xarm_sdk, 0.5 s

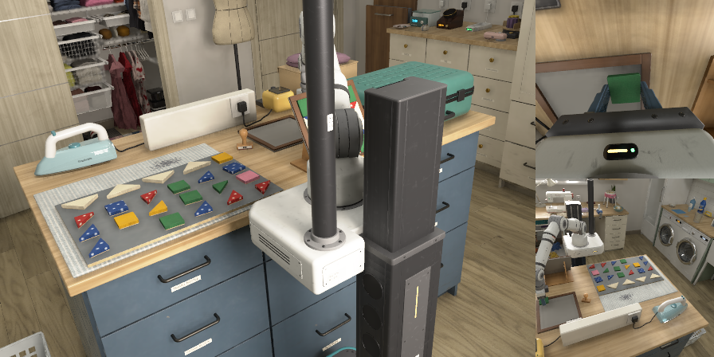R 634 -364 41, 0 0 -100, -100 0 0, 53. Base. Camera -760 692 683, 77 -46 -45, -55 -83 -8
arm.set_servo_cartesian([634.2, -364.4, 41.1, 179.8, 0.2, -89.9])
arm.set_gripper_position(411)
base.move(0.0, 0.0, 0.0)

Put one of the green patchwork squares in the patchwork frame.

arm.set_servo_cartesian([628.2, -369.7, 16.0, 179.8, 0.2, -89.9])
arm.set_gripper_position(489)
base.move(-0.1, 0.0, 0.0)
